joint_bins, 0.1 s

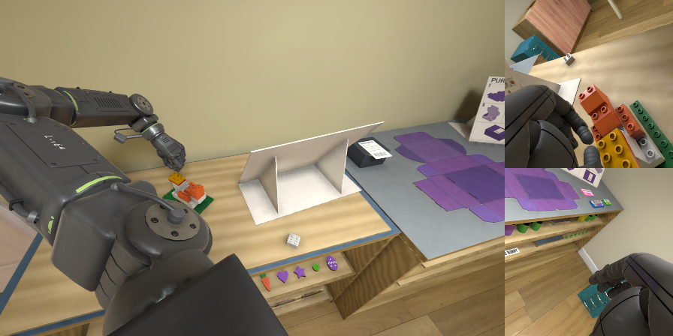R joints -11 123 19 108 104 -53 32, 503 -348 337, 0 0 -100, 100 0 0, 81, tips 13 -10 103, 18 89 104, 3 90 105, -11 90 102, -24 88 86. L joints 54 123 -89 85 150 -78 -119, 166 596 140, 1 1 -100, -45 89 1, 0, tips 14 -31 90, 15 -48 92, 6 -36 62, -8 -34 55, -18 -33 50. Torso joints 674. Base. Head 55 42. Camera 100 70 571, 43 61 -67, 82 -58 0

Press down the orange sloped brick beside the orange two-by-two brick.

128 128 128 128 128 128 128 255 128 128 128 128 128 128 128 128 128 128 128 128 128 128 128 130 135 125 141 130 147 151 1 128 128 128 128 128 128 128 128 128 128 128 128 128 128 128 128 128 128 128 128 128
